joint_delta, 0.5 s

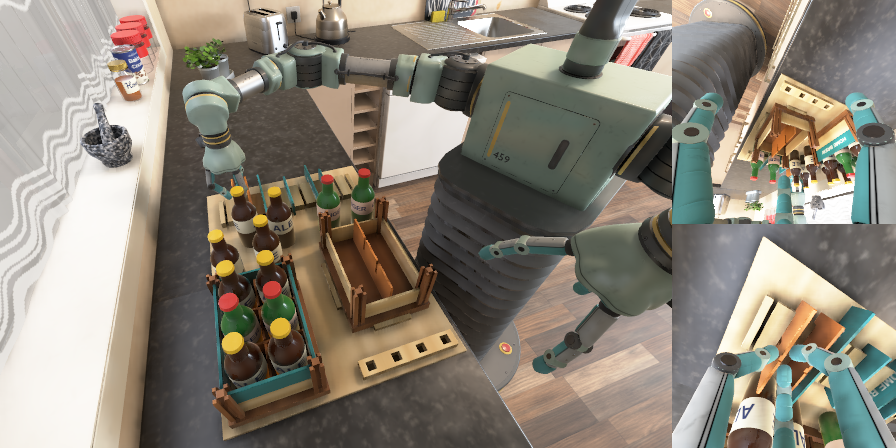R joints 96 59 -97 71 -122 109 0, 533 -490 80, 0 0 -100, -92 39 0, 17, tips 0 -16 146, 14 8 147, -15 9 146. L joints 98 49 -67 117 -105 115 70, 410 163 242, 3 -34 -94, 83 53 -17, 142, tips 0 82 147, 71 -41 147, -71 -40 147. Torso joints 375. Base. Camera 743 155 607, -45 -53 -72, -75 66 -2

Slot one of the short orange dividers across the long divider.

R494501502500501494503490t500503500i496499500m507496500 Lt500500500i501500500m500500500 B500500500
